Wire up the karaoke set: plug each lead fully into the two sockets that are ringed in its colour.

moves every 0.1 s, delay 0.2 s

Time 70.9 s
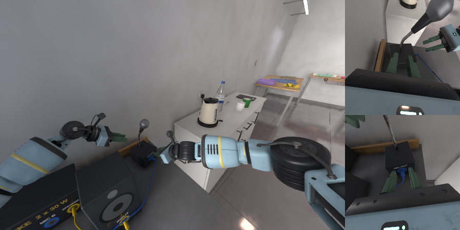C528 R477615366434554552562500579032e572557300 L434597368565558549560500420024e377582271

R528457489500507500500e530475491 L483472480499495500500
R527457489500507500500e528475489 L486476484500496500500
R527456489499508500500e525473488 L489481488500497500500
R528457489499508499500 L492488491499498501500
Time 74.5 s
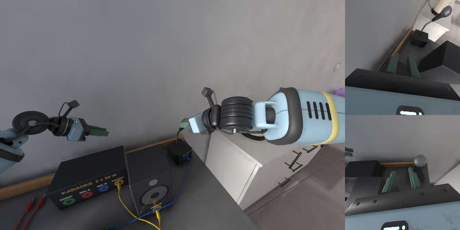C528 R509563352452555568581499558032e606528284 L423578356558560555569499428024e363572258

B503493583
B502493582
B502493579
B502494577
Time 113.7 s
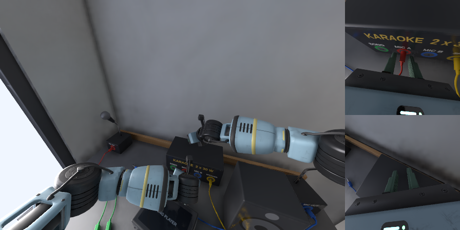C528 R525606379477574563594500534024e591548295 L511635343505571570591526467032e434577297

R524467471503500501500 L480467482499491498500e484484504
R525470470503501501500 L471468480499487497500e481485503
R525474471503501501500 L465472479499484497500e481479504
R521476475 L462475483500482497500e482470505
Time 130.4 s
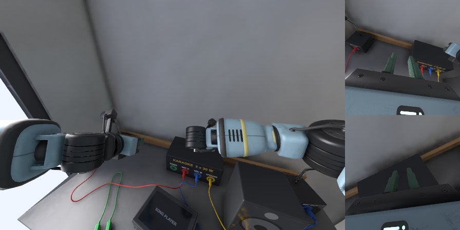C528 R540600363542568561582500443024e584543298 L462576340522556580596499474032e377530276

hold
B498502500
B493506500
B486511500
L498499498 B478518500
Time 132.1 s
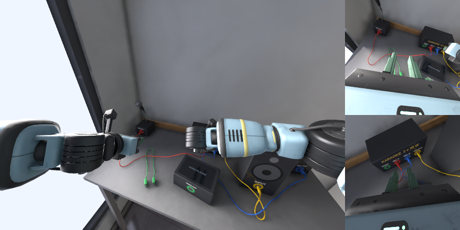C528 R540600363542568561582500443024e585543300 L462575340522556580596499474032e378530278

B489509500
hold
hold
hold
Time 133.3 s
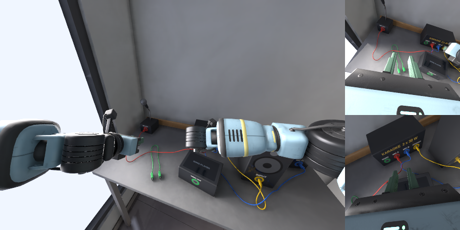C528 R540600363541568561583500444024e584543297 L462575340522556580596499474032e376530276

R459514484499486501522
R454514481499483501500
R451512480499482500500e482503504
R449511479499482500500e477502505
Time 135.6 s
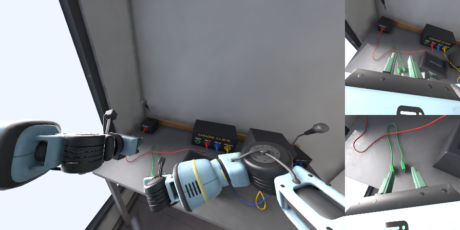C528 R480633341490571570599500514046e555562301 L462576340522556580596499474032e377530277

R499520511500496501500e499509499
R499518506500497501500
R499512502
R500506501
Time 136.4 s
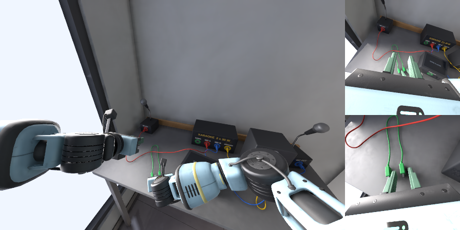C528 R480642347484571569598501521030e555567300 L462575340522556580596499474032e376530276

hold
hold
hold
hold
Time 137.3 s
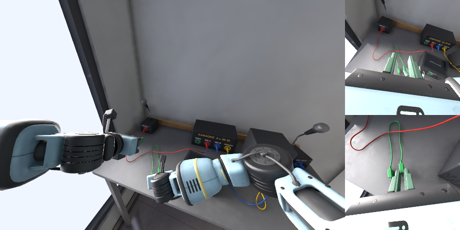C528 R480636347484571569597499524011e557564300 L462575340522556580596499474032e377530276

R504460512503485491500
R503465512504484491500
R502468511504484491500
R502472510505484491500e506472497
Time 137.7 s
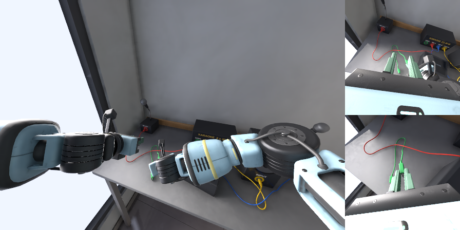C528 R482617352478570568589486543011e561548301 L462575340522556580596499474032e376530276

R502475509505484492500e507473496
R502477509506484493500
R502480508506484493500
R500482506507484493500
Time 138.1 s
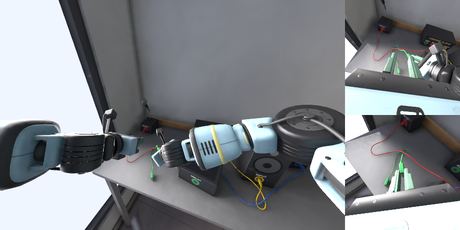C528 R482605356470568567574472562011e565536300 L462575340522556580596499474032e377530276

R500484504507484494500
R499487502507484494500
R499489502508483494500e506487496
R498491500508483495500
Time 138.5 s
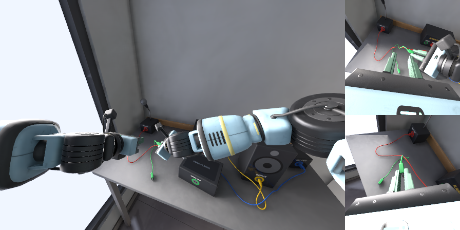C528 R483598359460564565554459574011e569530298 L462575340522556580596499474032e376530276

R498492499508484496500
R497495497508484497500
R496496496509484497500e514508500
R496498494509484497500e518518501 L498502498499503498500
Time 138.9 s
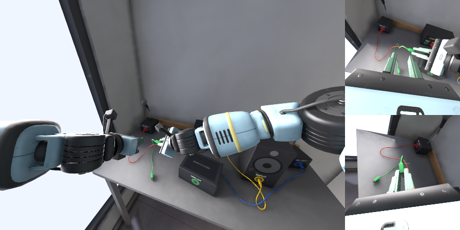C528 R482594359449560562531446578011e572526297 L462576340522556580596499474032e377530276

R495499492509484498500e518520501 L496505495498507496500
R494498490509483499500e518521500 L494507493497511495500
R493501488509483499500e516522500 L493510490496513494500
R493501488509483500500e516522499 L492510489495515493500
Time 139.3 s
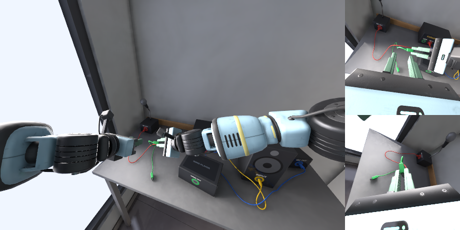C529 R480593356436553556510434575011e578531297 L461577338530556577594495467032e373532274

R493502486509483501500e513520499 L492511487494516493500
R493501484510483501500e512518498 L491510487494517493500
R492503482509484501500e510517498 L492510487493516493500
R493502483508486502500 L493508489494514494500
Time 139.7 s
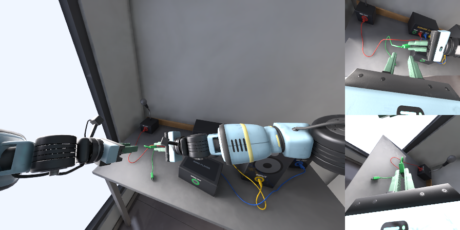C528 R477593350424546545493424565011e584540297 L458581333551558563584483448032e364536263

R494503484507487502500 L493508491494513495500
R494502485506488502500 L494508491494512496500e492511491
R492503482506487503500 L494508489494513496500e494522492
R492504479507485503500 L495511487493515496500e495524496
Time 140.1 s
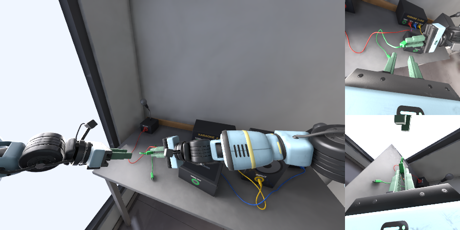C528 R474594343415539534483417553011e587546296 L454585329567557546570470435032e360536256

R493503481507487503500 L499512489494514496500
R494503484505489503500e497500501 L504513492495511496500
R496500488504491503500e494495501 L509512496497507497500
R497501492503494502500 L511513499498504499500
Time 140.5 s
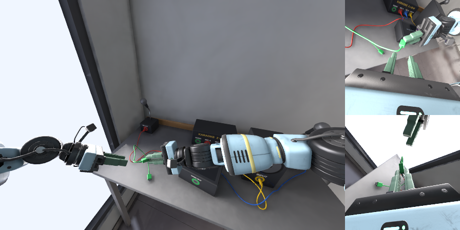C529 R471595334408533520477411540011e587548296 L453589324578556527555460426032e358544254

R499502495 L507509500
hold
R500500500
hold
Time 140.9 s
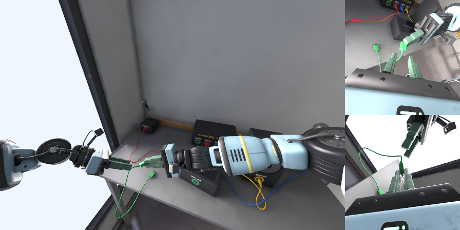C529 R470596332406530515477409535011e586548297 L456594324580556522550458425032e360546258

hold
hold
hold
hold
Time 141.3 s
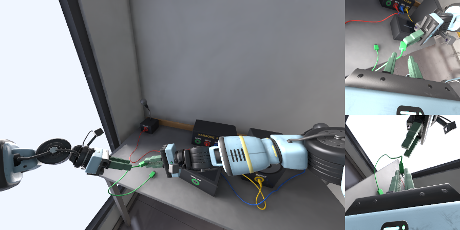C528 R470596332406530515477409535011e586548297 L456594324580556522550458425032e360546258

hold
hold
hold
hold
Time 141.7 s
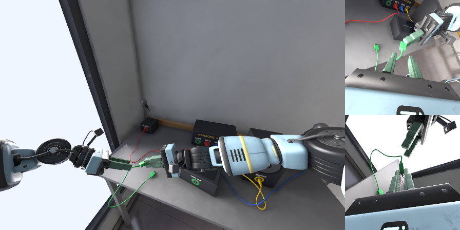C528 R470596332406530515477409535011e586548297 L456594324580556522550458425032e360546258

hold
hold
hold
hold
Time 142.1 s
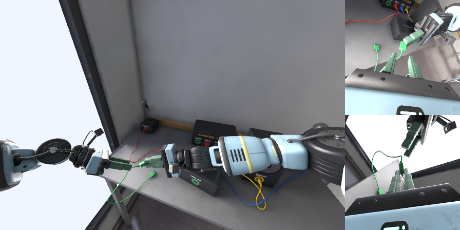C528 R470596332406530515477409535011e586548297 L456594324580556522550458425032e360546258

L502501501499501503500
L504503501497503505500
L505504502496504506500
L505504502496504506500
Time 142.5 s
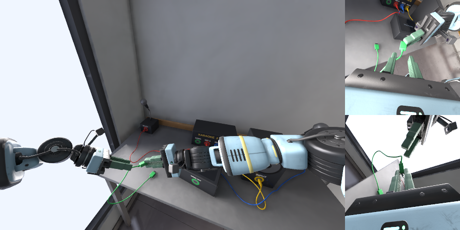C528 R470596332406530515477409535011e586548297 L456594324579558520550458424032e360546259

L505503502496504507500
L505504502496504507500
L505504502496505507500
L505504502495504507500
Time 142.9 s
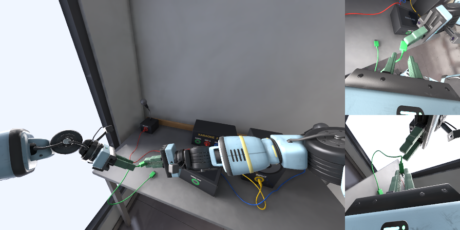C528 R470596332406530515477409535011e586548297 L459596325574567512550458424032e364543265

L505503502495504506500
L505504502496504506500
L508504503497504506500
L511504504497504506500
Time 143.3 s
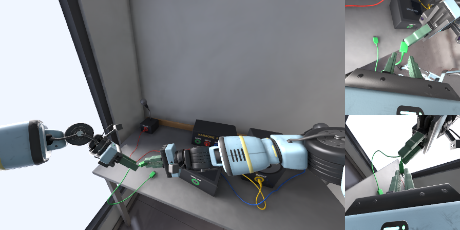C528 R470596332406530515477409535011e586548297 L460597326568574502549458424032e369541271

L512503506
L510502506499501501500
L506501503
hold
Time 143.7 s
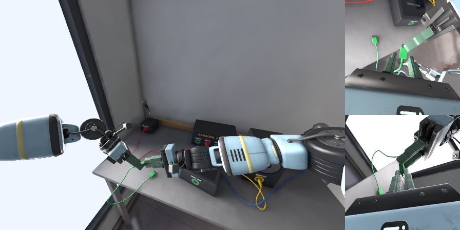C528 R470596332406530515477409535011e586548297 L465599328562578496548458423032e375539277

hold
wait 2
L500501500500500500468
hold
hold
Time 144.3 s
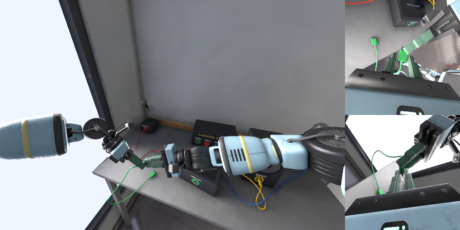C528 R470596332406530515477409535011e586548297 L466599328562578496548458423032e377539279

hold
R500500500500500500517
hold
hold
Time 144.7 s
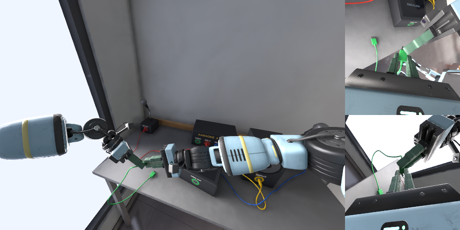C528 R470596332406530515477409535011e586548297 L466599328562578496548458423020e377539279

hold
R503499499
R509497499
R515495498
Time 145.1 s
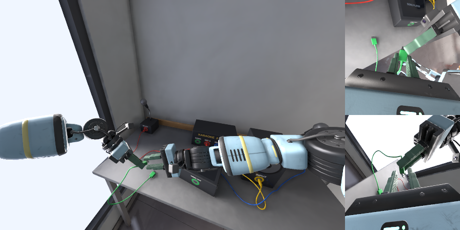C528 R470596332406530515477409535028e586548297 L466599328562578496548458423020e377539279

R520493497
R522493496
R520494497
R513497498
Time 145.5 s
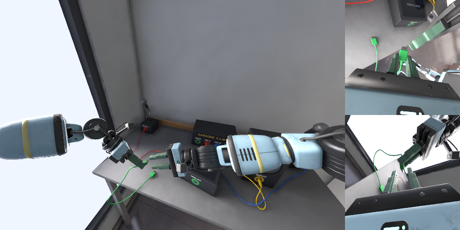C528 R477594331406530515477409535028e591545295 L466599328562578496548458423020e377539279

R506498499
hold
hold
R499500500
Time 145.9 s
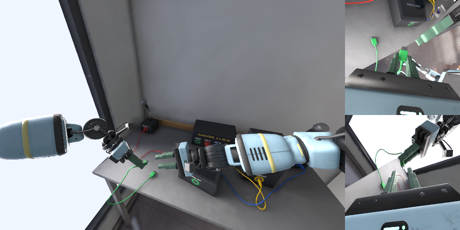C528 R482592330406530515477409535028e596542293 L466599328562578496548458423020e377539279

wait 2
L501499500
hold
L500499501
hold
L500500500
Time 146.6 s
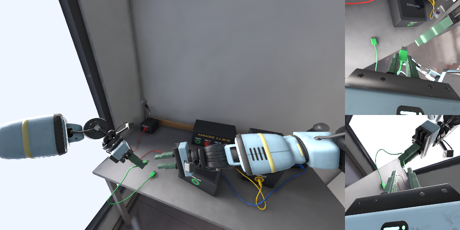C528 R482592330406530515477409535028e596542293 L466599328562578496548458423020e377539279

R501500501
R503500505498503499500
R506499509496506498500 L501500500500499501500
R509498514494510497500 L504501503501497501500
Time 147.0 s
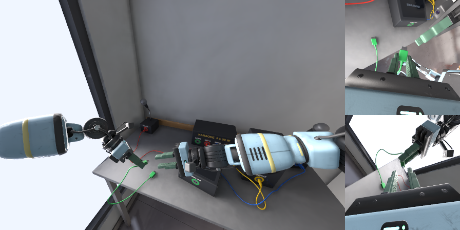C528 R482592330406530515477409536028e596542293 L466599328562578496548458423020e377539279

R513498518493513497500 L509502505503494502500
R515498519492515497500 L514503508505491504500
R517497519491516497500 L518503511506488505500
R520495518490516498500 L521504512507487505500
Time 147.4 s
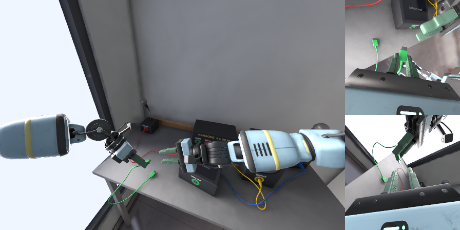C528 R486592337410536527480414548028e598540291 L469600330560580502554461425020e378538280

R522494516490515499500 L521504513507486506500
R524492514490516499500 L522504513507485507500
R526490512490516500500 L521503512507485507500e537471512
R530488510490516501500e516492487 L521503511506485507500e537484513
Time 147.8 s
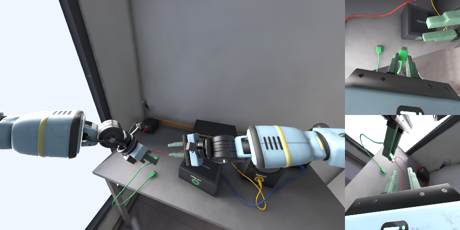C528 R495589344419543540491423563028e602539289 L477601335551583521570474434020e387529284

R532487508491515501500 L520503512505485507500e534495514
R534486506491515501500 L519503512505485507500e532502514
R536485504490516502500 L519503511505486507500
R537484501490516503500 L516503509504488506500
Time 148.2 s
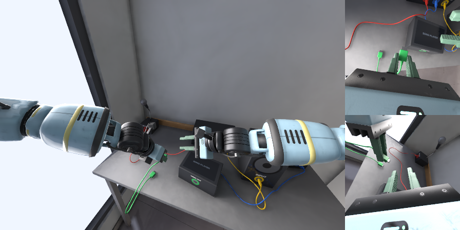C528 R508585348430549551508434574028e609536284 L486603340535586538585487449020e403521290

R537482500492516504500 L514501507503491505500
R537483499492516504500 L509502504502493504500
R536483498491516505500e518493477 L506501503501495503500
R535483497492515506500e516492477 L503500502
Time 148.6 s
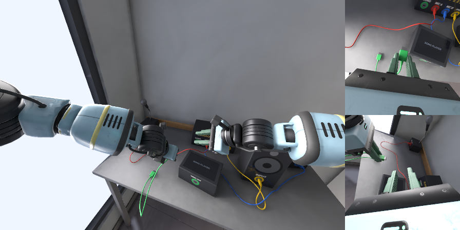C528 R524577348440554560529445578028e618533275 L493604344521586547593498463020e416521295

R534484495492515506500e515497478 L501500501500499500500
R532484494493516506500
R529486492493516506500
R525487491494516507500
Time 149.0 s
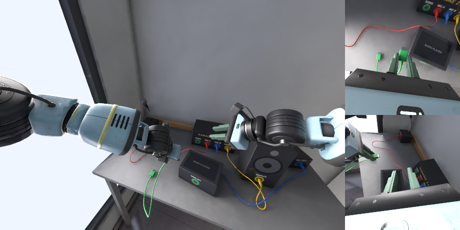C528 R539570346450557565552459575028e626531265 L494604345518586548594500466020e420521295

R521488490494516508500 L500500499
R518489489495516508500
R515491488496515508500
R511493486496515508500
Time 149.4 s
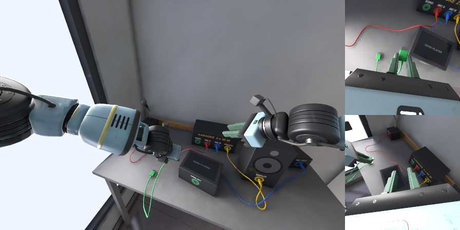C528 R550564342460558571572473563028e631532256 L494604344518586548594499466020e420521295

R508494485496516509500e503499492
R505495485497516509500e503497493
R503496485498515509500
R501497486498512508500
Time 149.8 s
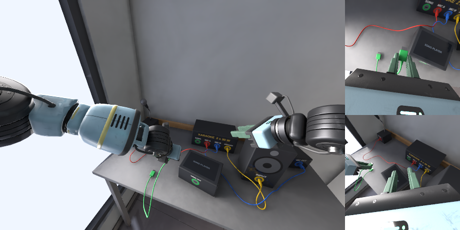C528 R554561336469558575588487546028e634533251 L494604344518586548594499466020e420521295

R501498488498510506500
R501499491499508505500
R500498494500506504500
R500499497
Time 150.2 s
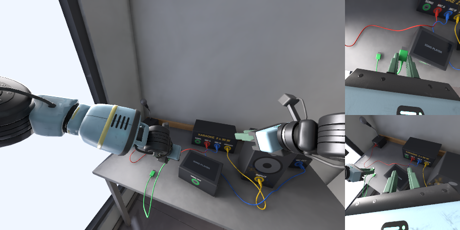C528 R555560330477557578595497530028e634533250 L494604345518586548594499466020e420521295

R500500499500501500500
hold
hold
B501500500
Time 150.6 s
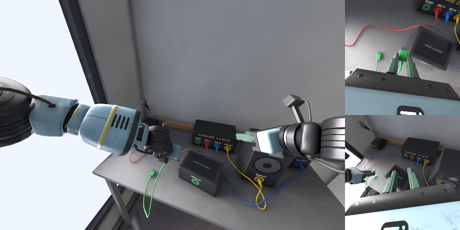C528 R555560329479557579597500526028e634533250 L494604344518586548594499466020e420521295

B508497500
B520493500
B533488500
B545484500
R501502504 B553482501
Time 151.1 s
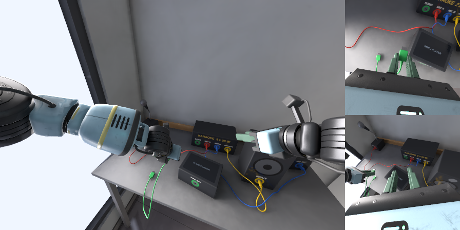C528 R555560329479557580597499526028e635533251 L494604345518585549594499466020e421521297

B556480501
B556480500
B551482500
B542486500
